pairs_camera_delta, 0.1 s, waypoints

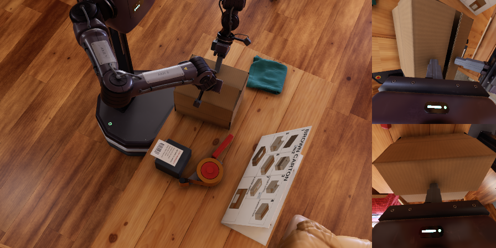R 94 -152 1612, 14 2 99, -94 -30 13, 0. L 128 -224 1657, -20 84 51, -27 46 -85, 0. Base. Camera 1624, 0 -42 -91

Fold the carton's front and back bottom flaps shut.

R: position x=-2 y=+3 z=+6 rotation rx=-0.8 ry=-0.8 rz=+0.5 | L: position x=+0 y=+0 z=+2 rotation rx=+0.0 ry=+0.0 rz=+0.1 grip=+1 | base forward=+0 left=+0 turn_left=+0.0
